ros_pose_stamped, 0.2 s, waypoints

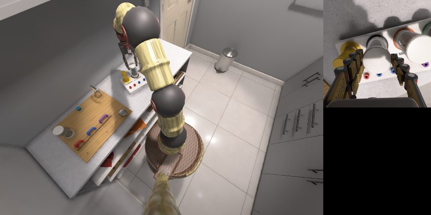R 589 -316 157, 0 1 -100, -50 -87 0, 55. Base. Camera 10 136 795, 25 -38 -89, -83 -55 0
pose: {position: {x: 0.5894, y: -0.3157, z: 0.1573}, orientation: {x: -0.966, y: 0.257, z: 0.003, w: 0.003}}
gripper: {position: 0.0555}
base: {forward: 0.0000, left: 0.0000, turn_left: 0.000}

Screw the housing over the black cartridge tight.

pose: {position: {x: 0.5917, y: -0.3167, z: 0.1556}, orientation: {x: -0.871, y: 0.491, z: 0.002, w: -0.002}}
gripper: {position: 0.0499}
base: {forward: 0.0000, left: -0.0001, turn_left: 0.000}
